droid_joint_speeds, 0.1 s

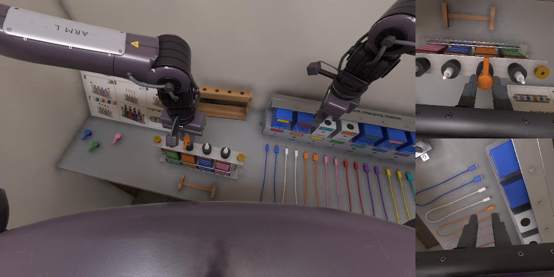R joints 126 66 -129 112 -79 11 76, 429 -334 227, 0 0 -100, 84 -55 0, 22. L joints 108 23 -113 114 -68 8 -16, 397 57 182, 1 0 -100, 27 96 0, 22. Torso joints 806. Base. Camera 122 -3 678, 48 -1 -88, -1 -100 0

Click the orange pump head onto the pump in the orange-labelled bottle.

[0.00, -0.01, 0.00, -0.01, 0.00, 0.00, 0.00, 0.80, 0.00, -0.02, 0.00, -0.02, -0.01, 0.02, -0.01, 0.58, -0.001, 0.000, 0.000, 0.00]
